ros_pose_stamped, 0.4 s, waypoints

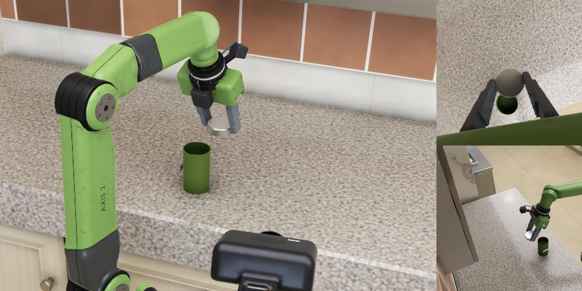R 313 189 117, 32 22 -92, 56 -83 0, 51. Camera -250 -886 758, 40 77 -49, 89 -45 2
pose: {position: {x: 0.3126, y: 0.1894, z: 0.1170}, orientation: {x: -0.936, y: -0.289, z: -0.190, w: 0.059}}
gripper: {position: 0.0515}

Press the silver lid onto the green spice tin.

pose: {position: {x: 0.2912, y: 0.1850, z: 0.1179}, orientation: {x: -0.936, y: -0.290, z: -0.189, w: 0.060}}
gripper: {position: 0.0380}
